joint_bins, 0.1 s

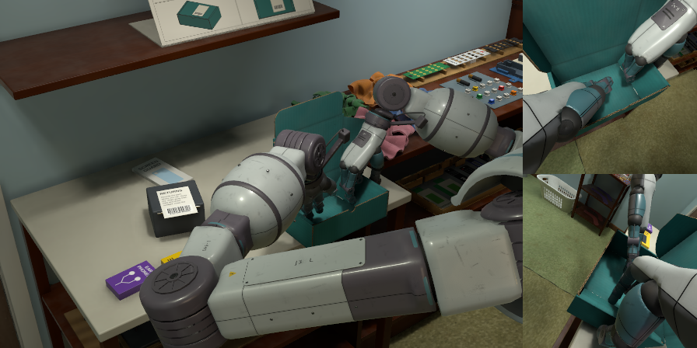R joints 74 32 -40 99 77 -90 -42, 690 -86 840, -2 -8 -100, 0 100 -8, 24, tips 22 27 153, 22 88 154, 8 54 89. L joints 93 51 -72 118 78 -72 68, 585 62 867, -51 -36 -78, -86 16 49, 35, tips 72 -128 92, 38 -177 120, 6 -190 126. Torso joints 401. Base. Camera -287 881 1732, 70 -48 -52, -57 -82 -2

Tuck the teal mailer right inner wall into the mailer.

131 127 123 128 122 124 131 39 128 128 128 128 128 128 128 128 128 128 128 128 128 128 128 128 43 128 128 128 128 128 128 128 128 128 128 128 128 128
